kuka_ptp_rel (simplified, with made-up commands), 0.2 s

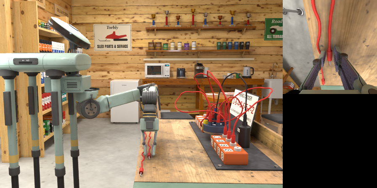R joints -31 100 82 123 -103 -75 -2, 565 -273 24, 0 -27 -96, 100 0 0, 24. Torso joints 559. Base. Camera 563 -1467 432, -3 99 -12, 100 3 0

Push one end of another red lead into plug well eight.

PTP_REL {A1 0.00, A2 0.01, A3 -0.04, A4 0.02, A5 -0.03, A6 -0.01, A7 -0.05}
GRIP(0.0)
